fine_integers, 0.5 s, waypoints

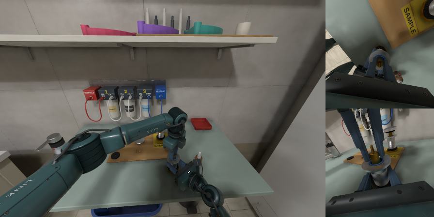R 476 -99 41, 84 51 -18, 52 -85 0, 40. L 473 -100 99, 2 2 -100, 71 -70 0, 19. Base. Camera 120 -10 521, 89 -10 -45, -11 -99 0
47567,-9875,4136,-20935,-5832,-17505,3985,47275,-9998,9858,-28835,-12067,-420,1934,0,0,0

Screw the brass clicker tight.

47557,-9987,3957,-21017,-5766,-17415,2999,47331,-10004,9859,-31145,-524,-333,1184,-19,-8,0
